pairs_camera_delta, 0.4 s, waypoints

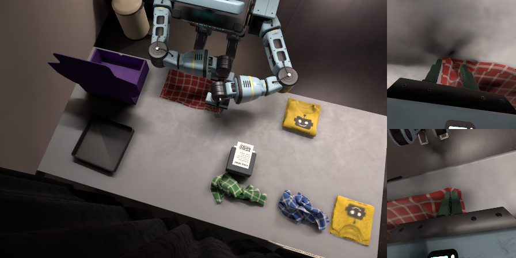R 150 -234 1461, 5 30 95, 96 25 -13, 4. L 120 -108 1413, 3 29 96, -96 -26 11, 46. Base. Camera 2142, -4 -30 -95

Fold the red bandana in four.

R: position x=-1 y=+1 z=+3 rotation rx=+0.2 ry=-0.2 rz=+0.1 grip=+1 | L: position x=-8 y=-2 z=+14 rotation rx=+0.0 ry=+0.1 rz=+0.0 | base forward=+0 left=+0 turn_left=+0.0
